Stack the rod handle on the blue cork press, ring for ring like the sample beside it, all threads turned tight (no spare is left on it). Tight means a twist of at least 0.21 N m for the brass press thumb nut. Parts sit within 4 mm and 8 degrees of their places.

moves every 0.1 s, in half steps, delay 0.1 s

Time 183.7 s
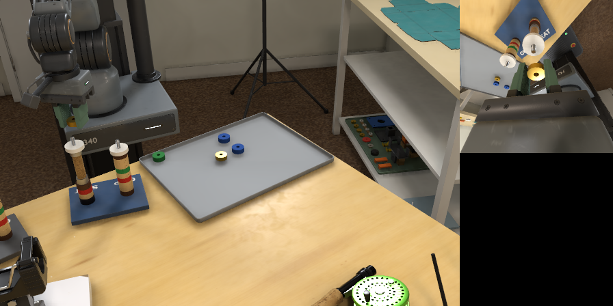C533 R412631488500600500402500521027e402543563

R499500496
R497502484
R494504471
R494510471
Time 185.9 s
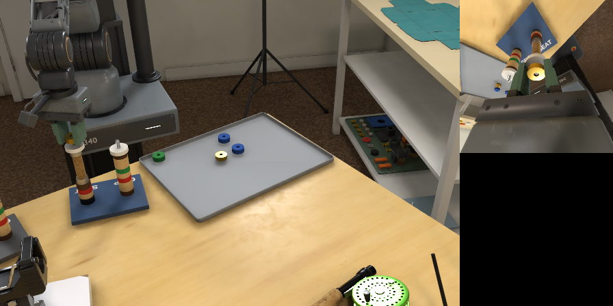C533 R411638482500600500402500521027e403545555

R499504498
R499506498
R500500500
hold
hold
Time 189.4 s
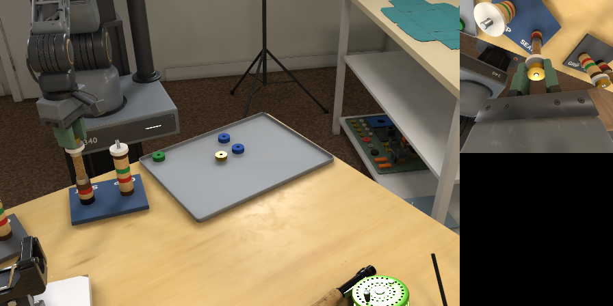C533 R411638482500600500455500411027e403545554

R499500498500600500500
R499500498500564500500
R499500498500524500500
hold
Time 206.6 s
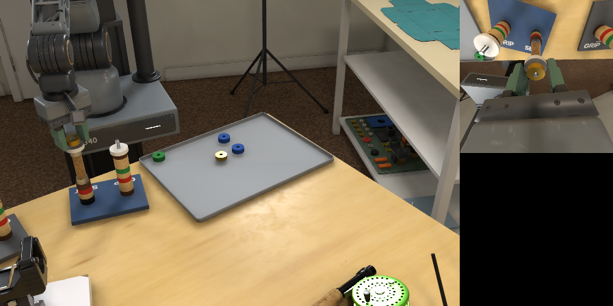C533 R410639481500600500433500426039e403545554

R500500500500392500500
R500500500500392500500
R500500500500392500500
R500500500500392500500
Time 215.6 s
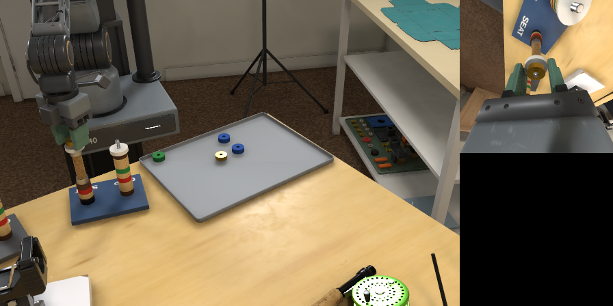C533 R411639482500600500591500458039e403545554

R500500500500390500500
R500500500500390500500
R500500500500388500500
R500500500500388500500
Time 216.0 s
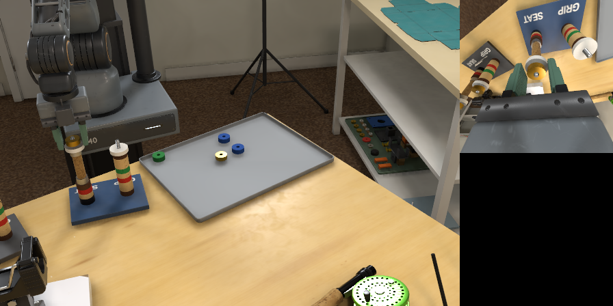C533 R411639482500600500593500538039e403545554

R500500500500390500500
R500500500500390500500
R500500500500390500500
R500500500500390500500
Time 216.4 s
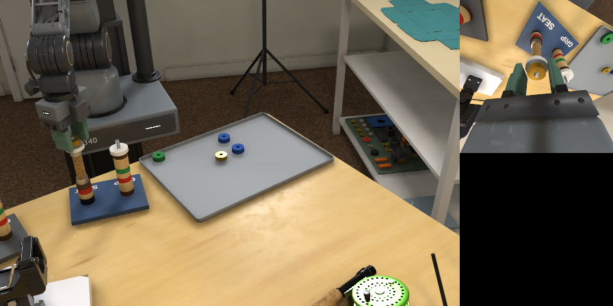C533 R411639482500600500535500594039e403545554

R500500500500398500500
R500500500500436500500
R500498500500476500500
hold
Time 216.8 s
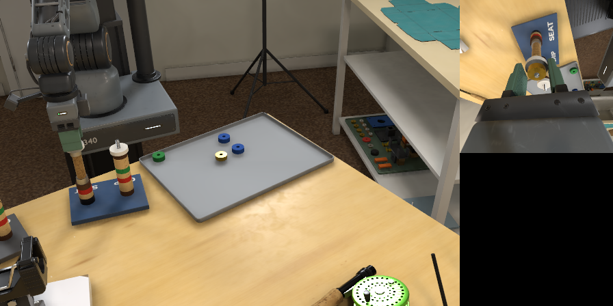C533 R411639482500600501476499597039e403545554

R500500500500500500494
hold
hold
R500500500500502500494
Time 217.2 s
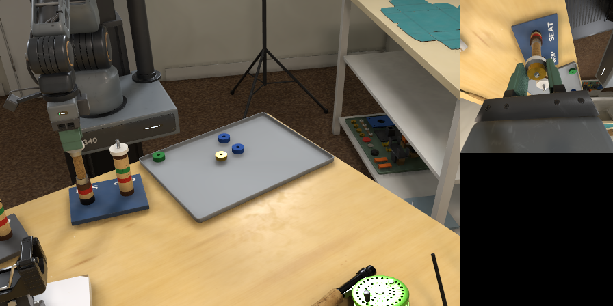C533 R411639482500600501475499597033e403545554

hold
R499500498497500500494
hold
R499500498500500500494
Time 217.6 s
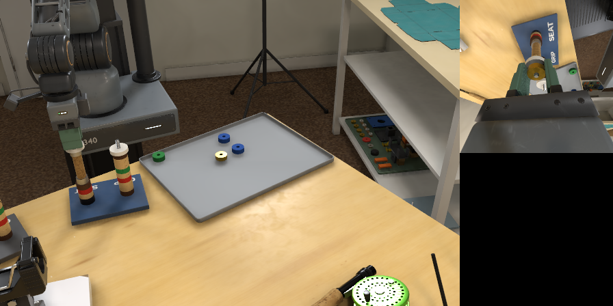C533 R411639482500600500476500597029e403545554

R499500498500508500500
R499500498500544500500
R499500498500584500500
R499500498500602500500
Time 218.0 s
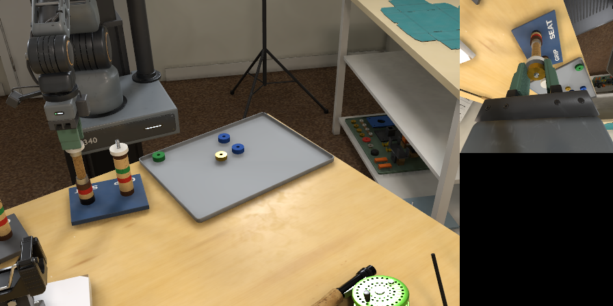C533 R411639482500600500498500600028e403545554

R500500497500606500500
R500500497500608500500
R500500497500608500500
R500500497500606500500
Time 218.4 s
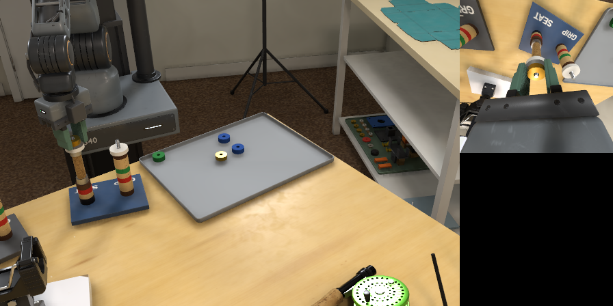C533 R411639482500600500569500572028e403545554

R499500498500606500500
R499500498500608500500
R499500498500608500500
R499500498500608500500
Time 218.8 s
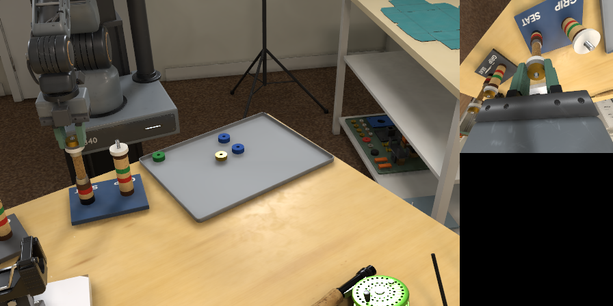C533 R411639482500600500600500502028e403545554

R499500498500602500500
R499500498500576500500
R499500498500550500500
R499500498500536500500
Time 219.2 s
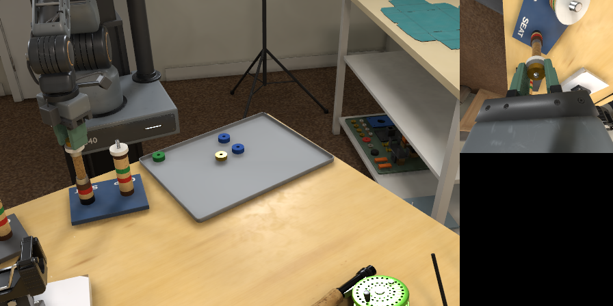C533 R411639482500600500581500442028e403545554

R499500498500534500500
R499500498500534500500
R499500498500534500500
R499500498500534500500
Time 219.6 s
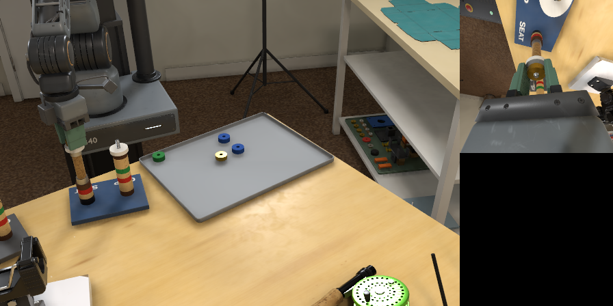C533 R411639482500600500565500424028e403545554

R499500498500534500500
R499500498500532500500
R499500498500532500500
R499500498500534500500
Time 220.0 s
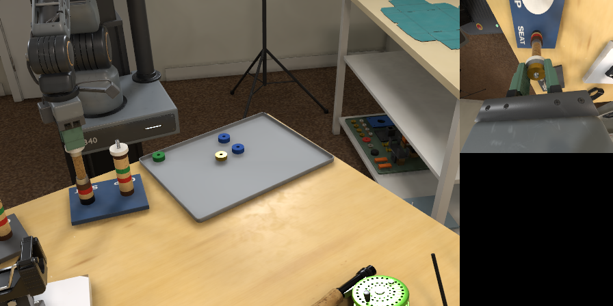C533 R411639482500600500545500410028e403545554

R499500498500534500500
R499500498500534500500
R499500498500534500500
R499500498500534500500
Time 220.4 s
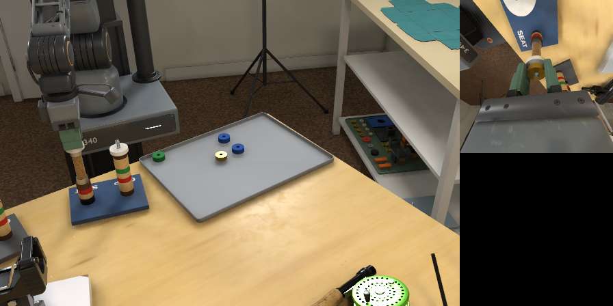C533 R411639482500600500522500402028e403545554

R499500498500532500500
R499500498500526500500
R499500498500518500500
R500500500500494500500
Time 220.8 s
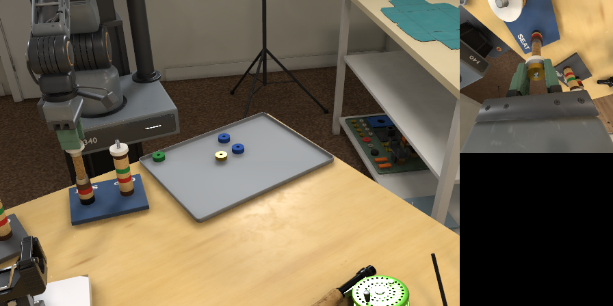C533 R411639482500600500502500400029e403545554

hold
hold
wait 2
R500500500500506500500
R500500500500510500500
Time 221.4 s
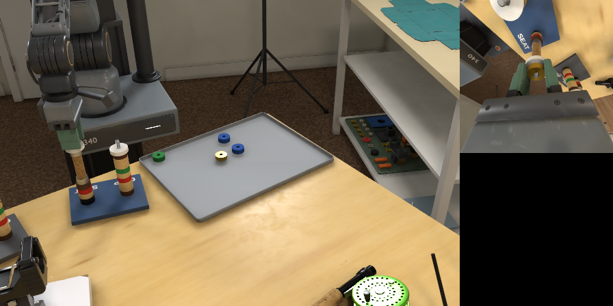C533 R411639482500600500506500400028e403545554

R500500500500512500500
R500500500500514500500
hold
hold
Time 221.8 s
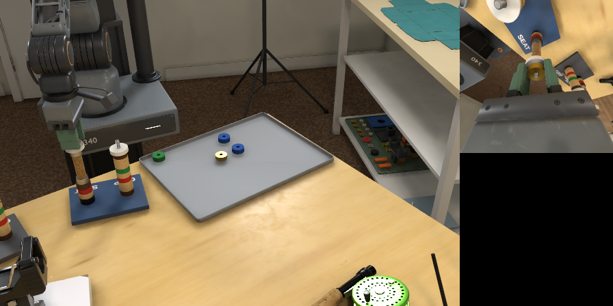C533 R411639482500600500500500400029e403545554

R500500500500502500512
hold
hold
hold
hold
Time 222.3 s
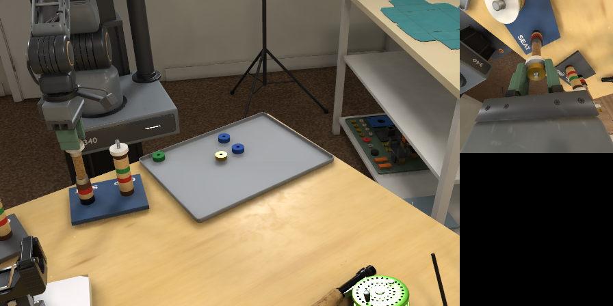C533 R411639482500600500498500400036e403545554

R500500500500502500500
hold
hold
R503480500500496500500
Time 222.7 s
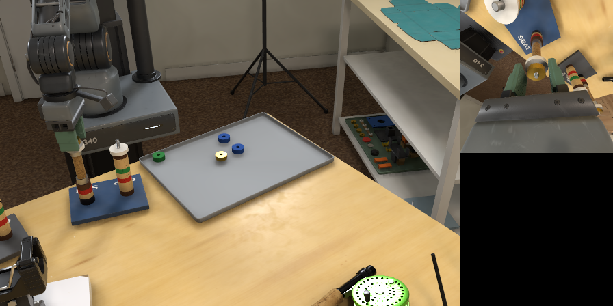C533 R411639482500600500497500400041e403545554

R512460505500490500500
R540458516500468500500
R567468527500444500500
R585482533500432500500
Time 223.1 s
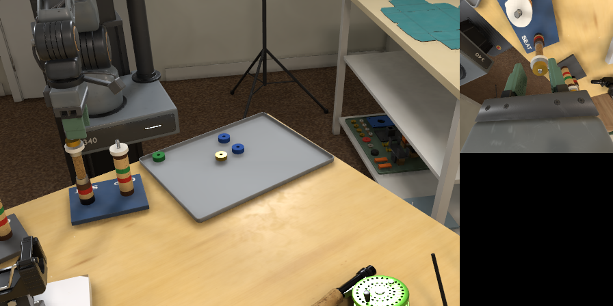C533 R417632484500600500514500401041e403544558

R591492536500428500500
R592504535502424499500
R592512535502424499500
R591524533502426499500
